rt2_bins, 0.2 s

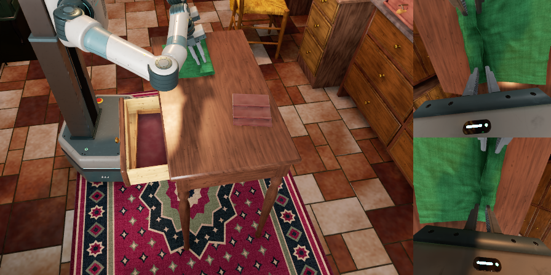R 571 -121 176, 34 6 -94, 93 14 35, 20. L 546 30 175, 34 5 -94, -93 -14 -34, 20. Base. Camera 546 -1385 1122, 3 64 -76, 100 -2 2

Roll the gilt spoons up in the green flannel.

0 116 126 127 126 138 128 215 116 126 127 126 138 128 215 128 128 128
